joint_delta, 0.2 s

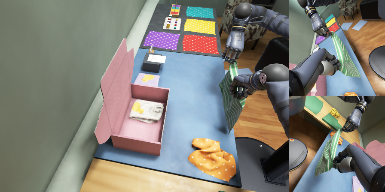R joints 82 60 -63 120 112 -76 -24, 409 -153 1052, 0 0 -100, 9 100 0, 0, tips 14 39 125, 21 52 126, 6 48 126, -12 47 122, -28 49 110. L joints 89 51 -71 122 106 -69 -10, 399 89 1051, 0 0 -100, -13 99 0, 0, tips 14 -46 123, 22 -55 127, 6 -47 124, -12 -47 122, -28 -49 110. Torso joints 657. Base. Camera 688 649 1588, 14 -66 -73, -98 -19 -1

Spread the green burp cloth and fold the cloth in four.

R507523512557508504553500t506540478i498477489m499488493r500500500l500500500 L506518513541509498525500t507466479i497526488m499507495r500500500l500499500 B500500500
